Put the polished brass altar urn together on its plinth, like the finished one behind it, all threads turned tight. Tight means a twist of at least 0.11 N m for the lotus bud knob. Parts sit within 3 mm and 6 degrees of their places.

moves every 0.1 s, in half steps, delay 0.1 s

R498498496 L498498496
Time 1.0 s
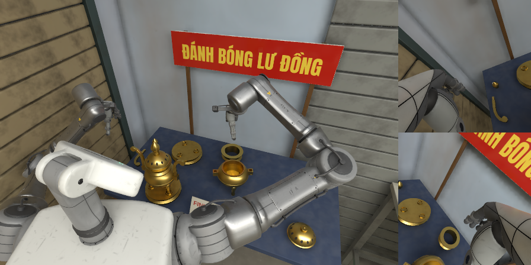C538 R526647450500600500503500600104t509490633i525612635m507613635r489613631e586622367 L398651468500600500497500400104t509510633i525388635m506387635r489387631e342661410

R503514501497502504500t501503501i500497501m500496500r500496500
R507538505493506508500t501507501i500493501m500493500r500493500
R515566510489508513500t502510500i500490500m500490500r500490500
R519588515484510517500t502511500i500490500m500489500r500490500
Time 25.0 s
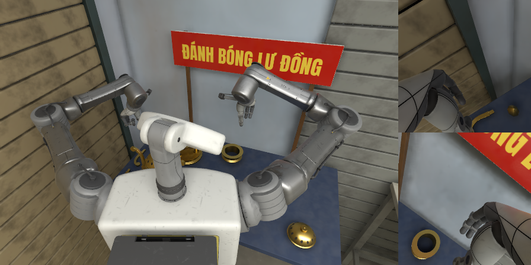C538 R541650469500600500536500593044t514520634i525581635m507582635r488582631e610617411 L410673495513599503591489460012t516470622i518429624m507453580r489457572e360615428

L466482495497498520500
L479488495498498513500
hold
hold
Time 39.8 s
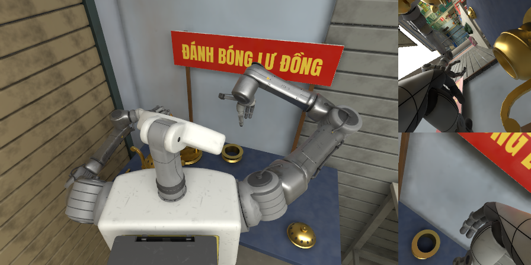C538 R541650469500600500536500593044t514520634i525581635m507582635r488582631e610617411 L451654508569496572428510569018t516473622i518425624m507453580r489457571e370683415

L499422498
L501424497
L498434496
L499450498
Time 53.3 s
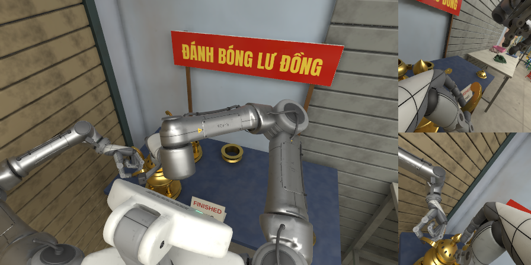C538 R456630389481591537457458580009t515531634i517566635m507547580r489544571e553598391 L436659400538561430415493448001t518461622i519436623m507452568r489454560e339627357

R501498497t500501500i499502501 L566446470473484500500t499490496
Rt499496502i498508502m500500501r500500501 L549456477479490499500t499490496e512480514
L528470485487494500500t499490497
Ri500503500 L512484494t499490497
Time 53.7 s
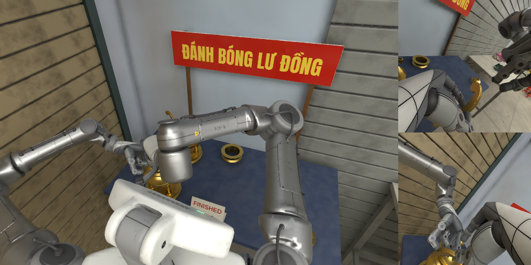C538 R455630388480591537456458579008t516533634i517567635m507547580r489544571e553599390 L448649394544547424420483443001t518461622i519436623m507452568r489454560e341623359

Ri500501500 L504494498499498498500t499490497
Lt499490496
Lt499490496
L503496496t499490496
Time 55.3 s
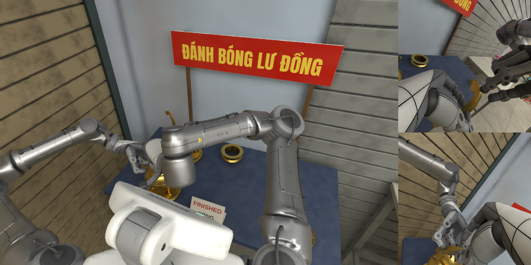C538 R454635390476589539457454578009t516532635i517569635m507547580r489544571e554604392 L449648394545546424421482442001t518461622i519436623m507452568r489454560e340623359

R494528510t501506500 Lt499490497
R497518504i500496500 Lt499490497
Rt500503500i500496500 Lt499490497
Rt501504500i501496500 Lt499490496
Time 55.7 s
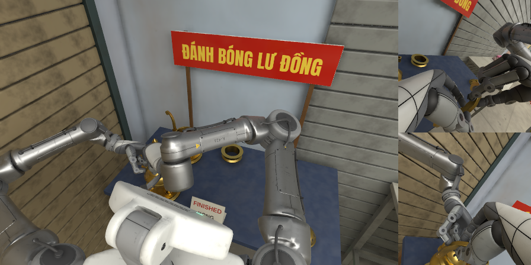C538 R453641392475589539457454578001t516538634i517565635m507547580r489544571e554608393 L448648394545546424421482442001t518461622i519436623m507452568r489454560e340623359

Rt501504500i501495500 Lt499490496
Rt500501499i500498499 Lt499490496
R502498499t501506498i501494498m500500499r500500499 Lt499490497
Rt501511496i502489496m500500496r500500497 Lt498490497
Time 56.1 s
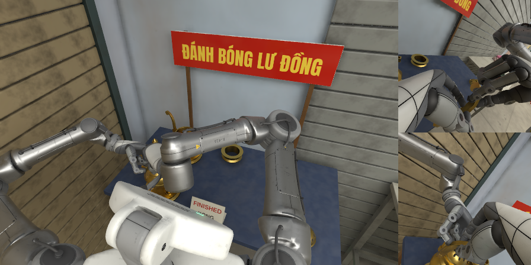C538 R453641392475589539457454578000t517539635i517563636m507547580r489544571e554608393 L448648394545546424421482442001t518461622i519436623m507452568r489454560e340623359

Rt501513496i502488496 Lt498490497
Rt501513496m500500497r500500497 Lt499492497i502509496
Rt501513496m500500497r500500497 Lt500497499i501503499
Rt501512496m500500497r500500497 Lt500501500i500499500
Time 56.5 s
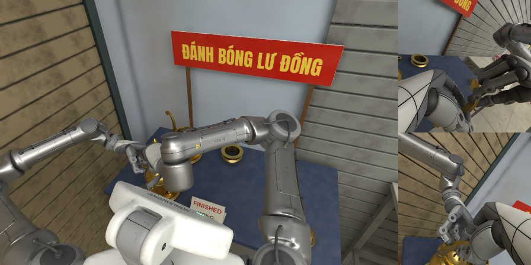C538 R453641392475589539457454578000t517540634i517562635m507547576r489544568e554608393 L448648394545546424421482442002t518461622i519436623m507452568r489454560e340623359

Rt501512496m500500497r500500497
Rt501512496i502488496m500500497r500501497 Lt500501500
Lt500501500i500499500
Rt501512496m500500497r500501497 Lt500502500i500498500
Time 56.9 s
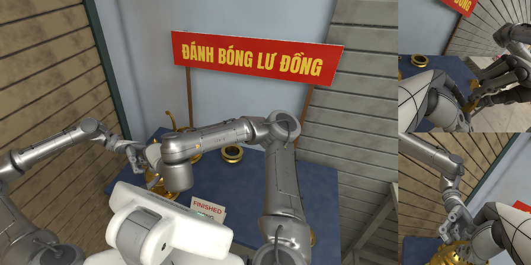C538 R453641392475589539457454578000t517540634i517562635m507547572r489544564e554608393 L448647394545546424421482442004t517463623i519434623m507452568r489454560e340623359

Lt499507499i499493499m500501503r500501503
Rt501512496m500500497r500501498 Lt499508500i499493500m500501507r500501506
Lt499506500i499496500m500502508r500501506
R503498496 Lm500501508r500501506
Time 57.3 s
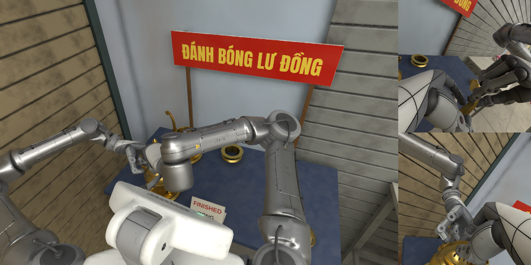C538 R453641392475589539457454578000t517540634i518562635m507548569r489545561e554608393 L448647394545546424421482442014t516470622i518427623m507453573r489455564e340623359

Rt501512496m500501499r500501499 Lm500500505r500501505
Lm500499504r500501504
Lr500501503
L500498500
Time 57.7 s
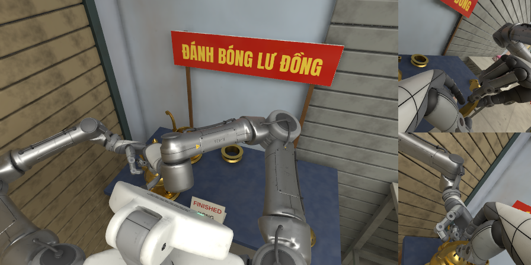C538 R453641392475589539457454578000t517540634i518562635m507548568r489547560e554608393 L448647394545546424421482442015t516471622i518427623m507453579r489456570e340623359

L490488516
L480474535
L469464550504500503500
R503496501 L462460553507500505500
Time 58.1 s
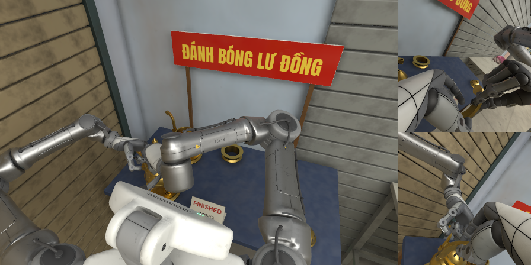C538 R453641392475589539457454578000t517540634i518562635m507549568r489547560e554608393 L445644399545546424421482442015t516471622i518427623m507453580r489457571e341622360

R505490518496506500500 L457460543516502510500
R510482540488512499500 L455460526528502515500
R515478564483520498500 L452460516534502518500
R523476583479526499500 L451460514535502520500e493462483
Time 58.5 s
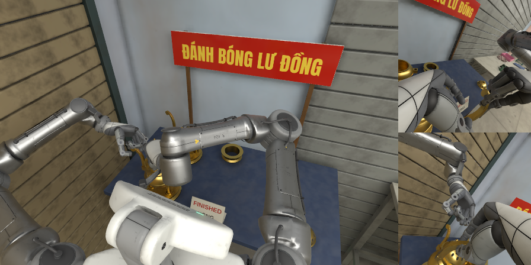C538 R454639398478591535462459583000t517540634i518562635m507549568r489547560e556607392 L435637408541560432422485440015t516472622i518427623m507453580r489457571e341617359

R528482593479528499500e513510500 L452462516535502520500e498460483
R532488601480530497500e507512501 L452462516533502521500
R535498601482532496500 L452462516533504519500
R538502600485534497500 L451462514534504518500
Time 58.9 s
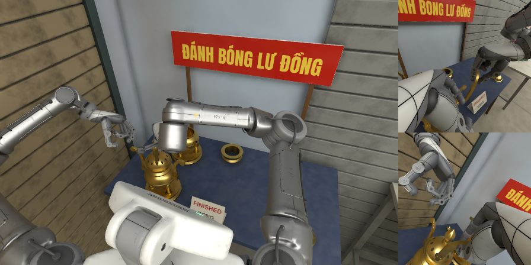C538 R460636419486596524480474594000t517540634i518562635m507549568r489547560e558608392 L424630413530581449423489438015t516472622i518427623m507453580r489457571e340609354

R539508597487534496500 L452464511535502520500
R541512596487534498500 L452464511535502520500
R542518593489534497500 L453464513535502520500
R543522592489534497500 L455464512534504518500
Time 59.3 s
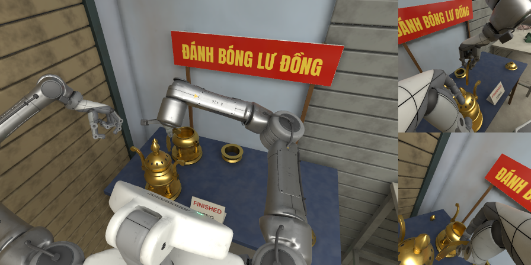C538 R468639439493599515503486599000t517541634i518562635m507549568r489547560e555609392 L412623417517594471423494437015t516472622i518427623m507453580r489457571e337605348

R544526590491536496500e469518509 L455466512532502519500
R543528588494536497500 L456468511532502517500
R542530582495536498500 L464474510526502516500
R541530578496536497500 L476480506519502510500
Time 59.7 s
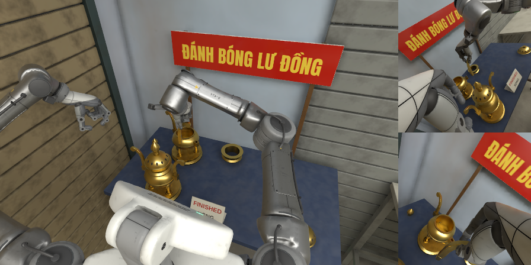C538 R477646459499600507528493596000t517541634i518562635m507549568r489547560e549611394 L402617421504600493422499437015t516472622i518427623m507453580r489457571e335602343

R541532574496538497500 L489488501510500506500
R538534568497538499500 L496494497504500503500
R536534560497536499500 L503498496
R533534555500536500500
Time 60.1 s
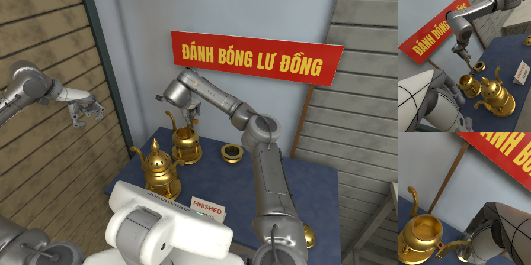C538 R485653474501600502553498585000t517541634i518562635m507549568r489547560e538613395 L399615422500600500422500437015t516472622i518427623m507453580r489457571e335602342

R528536544500532500500
R520540530502524499500
R513540516502514499500
R505538504 L503498496
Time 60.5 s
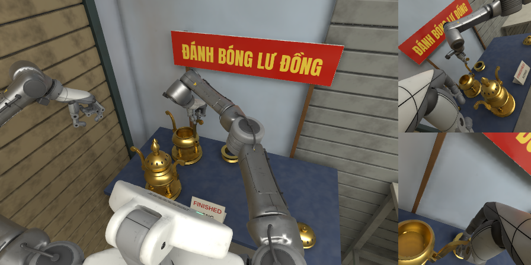C538 R490662483501600501569499572000t517541634i518562635m507549568r489547560e528616396 L399615422500600500422500438015t516472622i518427623m507453580r489457571e335602342

R504524498
hold
hold
R500496496
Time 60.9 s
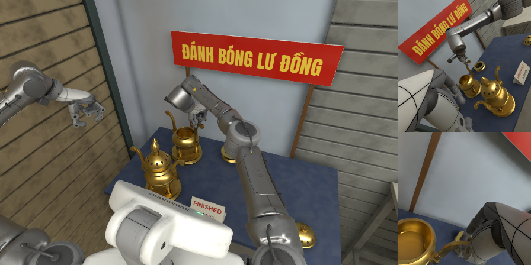C538 R491666484501600501570498572000t517541634i518562635m507549568r489547560e529618396 L399615422500600500422500438015t516472622i518427623m507453580r489457571e335602342

hold
hold
L504498498
R502496495
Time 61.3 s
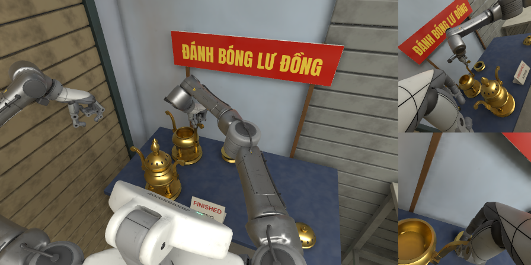C538 R490666484501600501570498572000t517541634i518562635m507549568r489547560e528618396 L399615422500600500422500437015t516472622i518427623m507453580r489457571e335602342

hold
hold
L503498496
hold
R503498496502502499500
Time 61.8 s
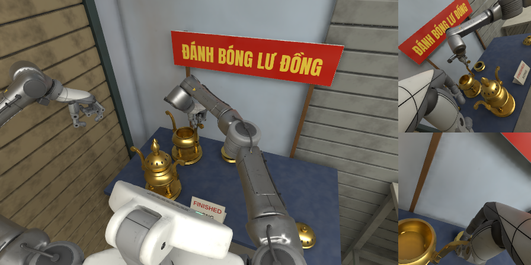C538 R490666484501600501570498572000t517540634i518562635m507549568r489547560e528618396 L399615422500600500422500438015t516472622i518427623m507453580r489457571e335602342

R500500496504502495500
R500504496506502495500
R502508495
R504512495
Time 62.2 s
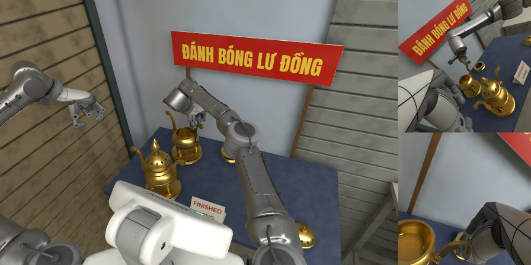C538 R490668484504600504571494571000t517540634i518562635m507549568r489547560e528619396 L399615422500600500422500438015t516472622i518427623m507453580r489457571e335602342

R503512496
R503508496
hold
R503498496
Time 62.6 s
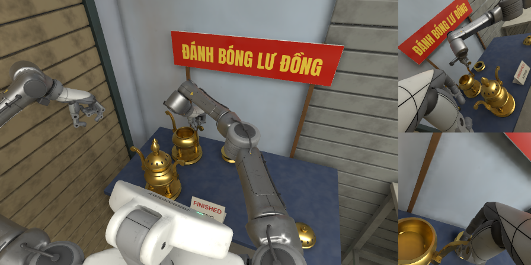C538 R490670484504600504571494571000t517540634i518562635m507549568r489547560e528620396 L399615422500600500422500438015t516472622i518427623m507453580r489457571e335602342

R502498495
hold
hold
hold
R503504496
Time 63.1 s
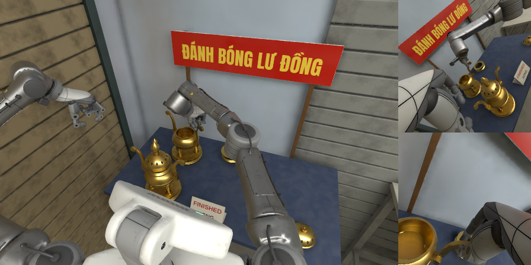C538 R490670483504600504571494571000t517540634i518562635m507549568r489547560e528620396 L399615422500600500422500437015t516472622i518427623m507453580r489457571e335602342

R503510496t502509497i501491497
R503514496498498501500t501503499i501497499
R503512496t500499500i500501500
R503506496500500500500
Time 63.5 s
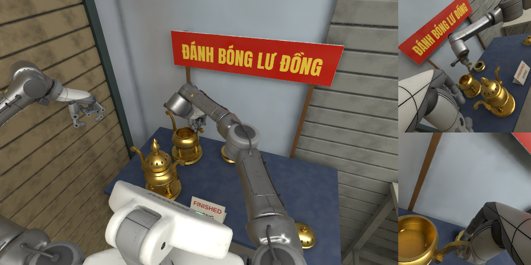C538 R490673483504600503570495571000t517539634i518563636m507549568r489547560e529622396 L399615422500600500422500437015t516472622i518427623m507453580r489457571e335602342

Rt500499500i500501500
Ri500501500
Rt500497500i500503500
Rt499494500i499506500m500499503r500499503
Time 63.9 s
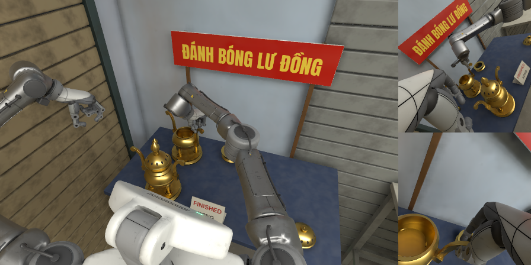C538 R490673483504600504570495571002t516538634i518564636m507549568r489547560e528622396 L399615422500600500422500438015t516472622i518427623m507453580r489457571e335602342

Rt499491500i499508500m500497505r500499506
Rm500499508r500499506
Rm500500505r500499506
Rm500500503r500499505
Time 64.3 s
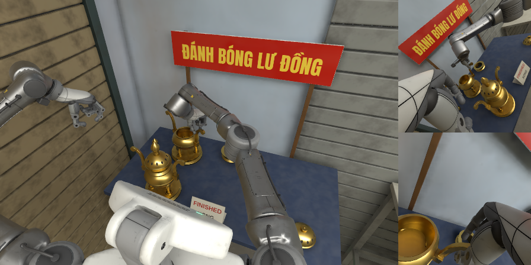C538 R490673483504600504570495571014t515530634i517572636m507547575r489545567e528622396 L399615422500600500422500438015t516472622i518427623m507453580r489457571e335602342

Rt500499500m500500502r500498504
Rm500500502
R503490496m500500502r500499501
R503468496m499500502
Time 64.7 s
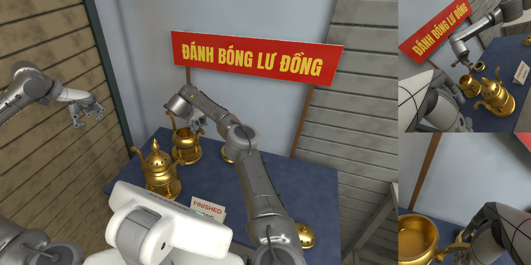C538 R490673483504600504570495571014t515529634i517573636m507546577r489543571e528622396 L399615422500600500422500438015t516472622i518427623m507453580r489457571e335602342

R506444495m499500502 L506494499
R518432486499500503500m500501502 L520480508500504500500
R534430474498498505500m500501502e546476501 L537462519500506500500
R560440460496498509500e589486494 L555446532501508502500
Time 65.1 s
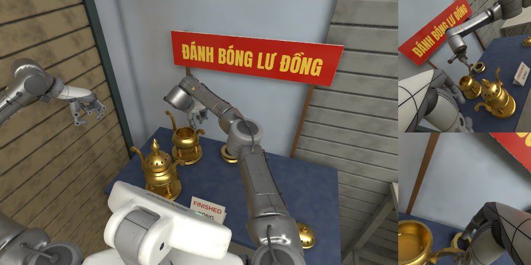C538 R493660481502600503570496571015t515529634i517573636m507547580r489543571e534615396 L402612424501600500420500439015t516472622i518427623m507453580r489457571e338601347

R581454444495496512500e617492491 L568436539499510503500
R590462435495496512500e624498483 L574434538498510501500
R588468432495496512500 L575434536500508500500
R584474427495494512500 L574436534e576462564
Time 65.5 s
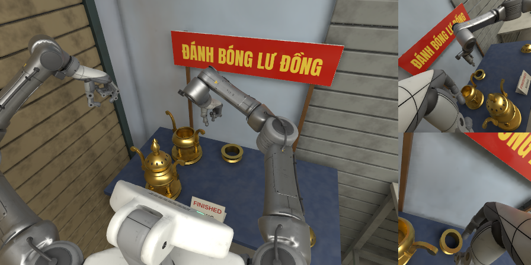C538 R510652469494600501568503573015t515529634i517573636m507547580r489543571e561614392 L417598433500600498417499445015t516472622i518427623m507453580r489457571e351596364

R585480424495494512500 L574436534501504502500
R586486422494494510500 L579438531
R585490420496494509500 L584442531
R582496419497492506500 L584446531502498499500
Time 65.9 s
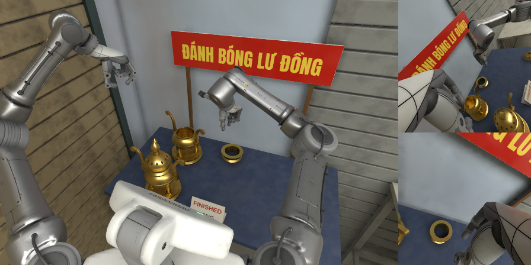C538 R526649453487599499564509576015t515529634i517573636m507547580r489543571e585615382 L433586441499600498415498447015t516472622i518427623m507453580r489457571e369587375

R578498417497490504500 L585448530
R576498416496490502500 L586450527504496498500
R573496415498490501500 L587454525504494500500
R570492414499490498500 L584458524504492500500e600460514
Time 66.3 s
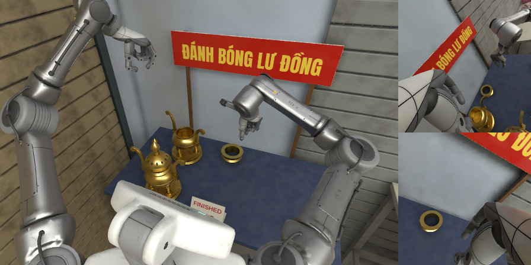C538 R543648436485599498558510580015t515529634i517573636m507547580r489543571e604615366 L452575447500600498417499444015t516472622i518427623m507453580r489457571e389579381

R569488412500490496500e568496418 L578464520504492500500e597464508
R568482413499490494500 L561474513504494498500e580474506
R565474412498488492500 L541484510502496499500
R560466415500488491500 L516490505502496499500
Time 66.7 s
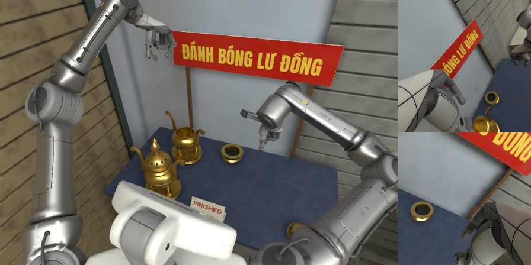C538 R558645419490599498552507585015t515529634i517573636m507547580r489543571e618612347 L466569451499600499419499441015t516472622i518427623m507453580r489457571e406572381

R559458418502490490500
R556452421501490488500
R551452429501490488500
R539460446501492493500
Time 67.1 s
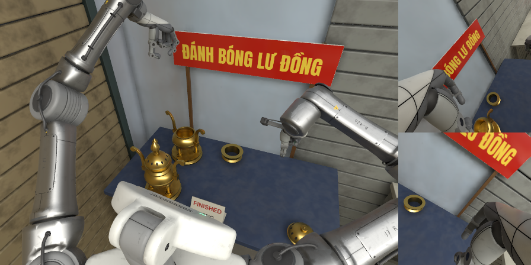C538 R570636403498600500546501589015t515529634i517573636m507547580r489543571e625605325 L466569452500600500420500440015t516472622i518427623m507453580r489457571e407572381

R528472463500496496500
R513484482
R502494495499500498500
hold
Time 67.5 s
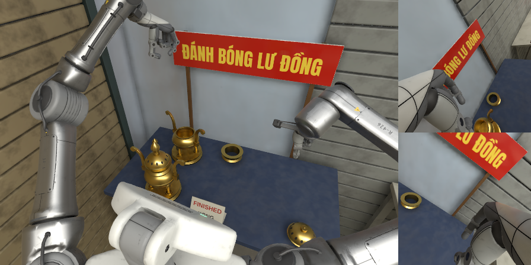C538 R574632398500600500545500589015t515529634i517573636m507547580r489543571e626602318 L466569452500600500420500440015t516472622i518427623m507453580r489457571e407572381

hold
hold
hold
L496498493
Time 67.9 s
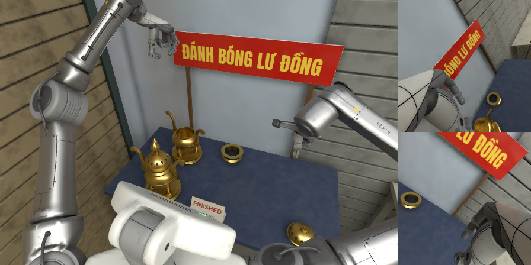C538 R574632398500600500545500589015t515529634i517573636m507547580r489543571e626602318 L466569452500600500420500440015t516472622i518427623m507453580r489457571e407572381

R496498497 L493498495
R495498498
hold
L497500495
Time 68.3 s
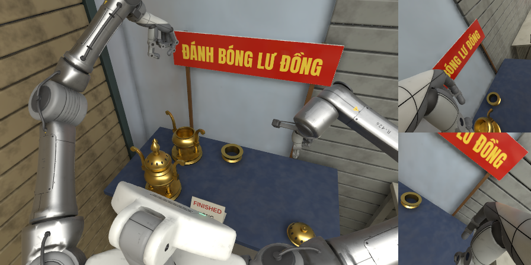C538 R574633398500600500545500589015t515529634i517573636m507547580r489543571e626602319 L466569452500600500420500440015t516472622i518427623m507453580r489457571e406572381

hold
B501501500
B506504500
B515511500
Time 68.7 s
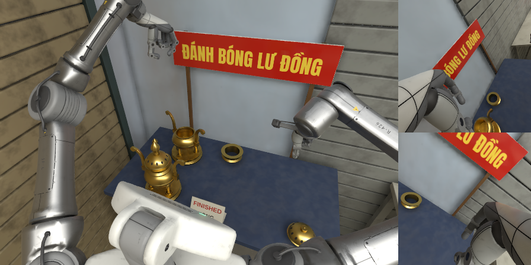C538 R574632398500600500545500589015t515529634i517573636m507547580r489543571e625602320 L466569451500600500420500440015t516472622i518427623m507453580r489457571e405572382

B525518500
B535525499
B542530499
B547534500
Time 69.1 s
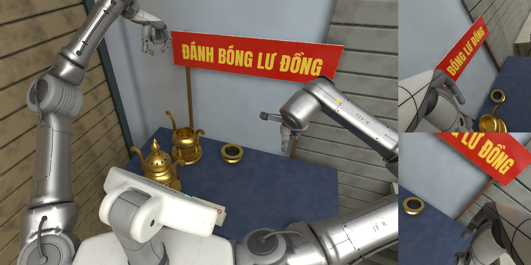C538 R564633413500600500545500589015t515529634i517573636m507547580r489543571e616603334 L456569466500600500420500440015t516472622i518427623m507453580r489457571e396573396

B550536500
B552537499
B550535499
B545532500
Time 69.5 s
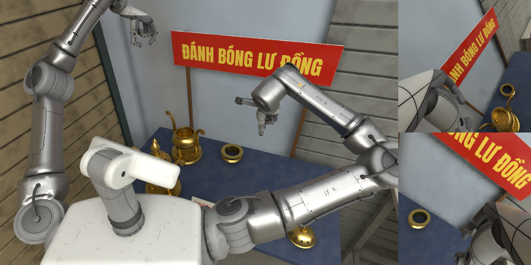C538 R549632434500600500545500589015t515529634i517573636m507547580r489543571e601602354 L441569488500600500420500440015t516472622i518427623m507453580r489457571e381572418

B539528500
B532523500
B523516500
B512509500
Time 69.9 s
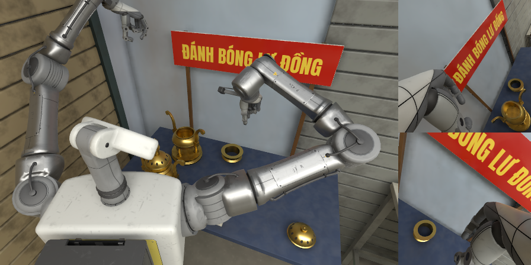C538 R539633449500600500545500589015t515529634i517573636m507547580r489543571e592602368 L431569503500600500420500440015t516472622i518427623m507453580r489457571e372572432

hold
hold
hold
hold
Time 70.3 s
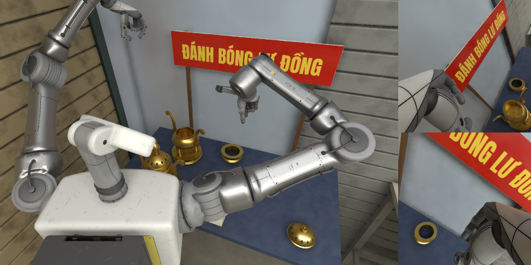C538 R540632448500600500545500589015t515529634i517573636m507547580r489543571e591602369 L432568502500600500420500440015t516472622i518427623m507453580r489457571e371572433

hold
hold
hold
hold
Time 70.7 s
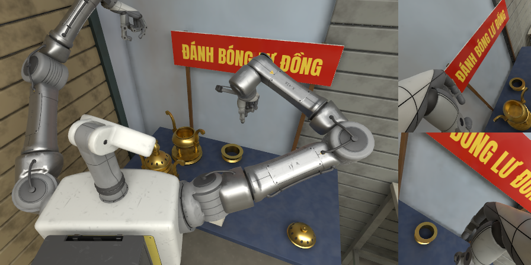C538 R539633450500600500545500589015t515529634i517573636m507547580r489543571e591602370 L431569503500600500420500440015t516472622i518427623m507453580r489457571e371572433

hold
hold
Ri499501500
Rt499492502i499512500m500501505r500500502
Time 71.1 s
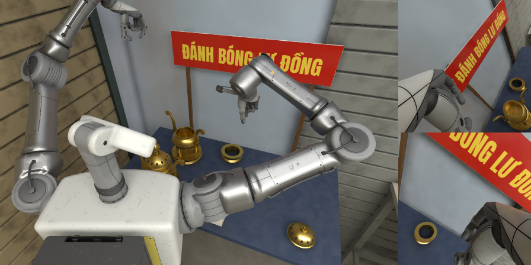C538 R539633449500600500545500589015t515529634i517573636m507547580r489543571e591602369 L431569503500600500420500440015t516472622i518427623m507453580r489457571e371572433

Rt495470501i500536496m498514525r499503517
Rt493450493i502554485m497550540r497529544
Rt493447484i507553479m498581529r495576544
Rt495460480i508531484m501575509r497589522
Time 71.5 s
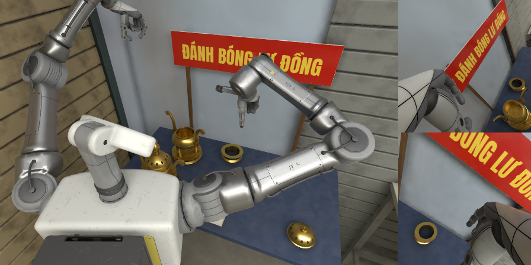C538 R539632449500600500545500589104t508483630i518625624m503592622r486570616e591602369 L431569503500600500420500440015t516472622i518427623m507453580r489457571e371572433

Rt498478485i506517488m503544494r502565497
Ri503507494m502520492r504527490
Rm501510495r503514492
hold
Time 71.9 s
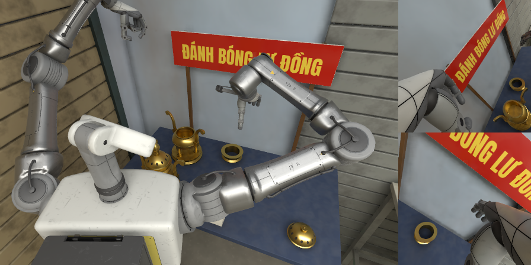C538 R539633449500600500545500589104t506462616i525642612m506640614r488637612e591602369 L431569503500600500420500440015t516472622i518427623m507453580r489457571e371572433

Rt500499498r500506496
R497502499t500500499i500498502m500498502r500498502
R495520512t500503502i500495506m500494506r500493506
R493542526t501507505i500492508m500491508r500490509
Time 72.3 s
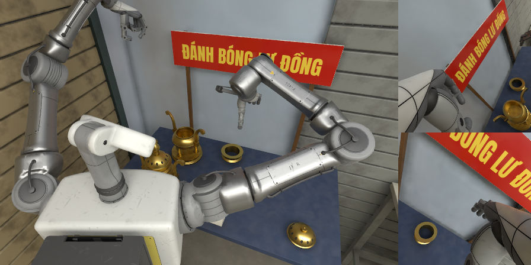C538 R539634450500600500545500589104t506462615i525640614m506640615r489640611e591603370 L431569503500600500420500440015t516472622i518427623m507453580r489457571e371572433

R492564540500502500500t501508508i500490509m500489509r500489510
R491580548t501511509m500495505r500496504
R491586552500502500500t500504504i500494505m500495504r500495504
R492588549500504500500t500503502i500496503m500496503
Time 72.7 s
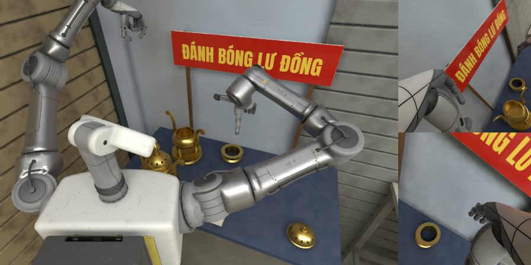C538 R538650460500600499546501589104t507472624i525631623m506631623r489631620e590610379 L431569503500600500420500440015t516472622i518427623m507453580r489457571e371572433

R492590549t500502502i500499501m500499501
R492590549502502499500t499502501i500498501m500499500
R492590549502502499500t500497499m500499501
R492590549502504499500t500500499
